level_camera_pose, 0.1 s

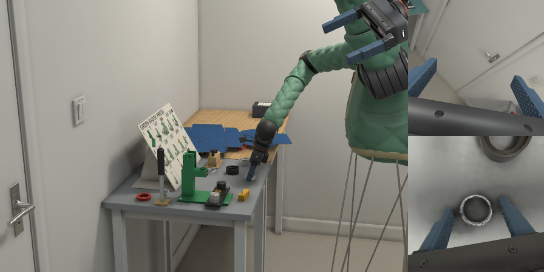R 188 825 2239, -30 95 7, 23 0 97, 67. L 274 137 1144, -91 40 -5, -22 -40 89, 110. Base. Camera 842, 0 28 96, 100 1 0
R547706810470595507523500597067 L568534536409540495478460589110 B500500500

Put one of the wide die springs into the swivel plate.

L569534536
